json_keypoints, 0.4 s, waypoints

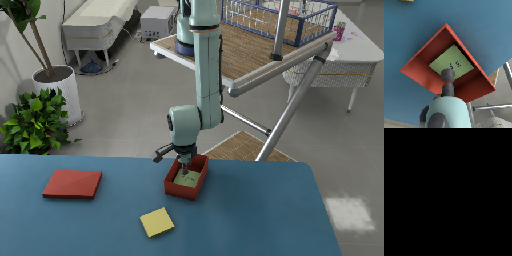R 632 284 55, 0 0 -100, 4 -100 0, 40. Camera 1114 843 778, -54 -59 -60, -74 68 0
{"arm": {"points": [631.9, 284.3, 175.2, 630.8, 314.3, 55.2, 633.3, 254.4, 55.2]}}

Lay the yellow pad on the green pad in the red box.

{"arm": {"points": [711.9, 315.5, 204.7, 710.6, 345.4, 84.7, 713.2, 285.5, 84.8]}}
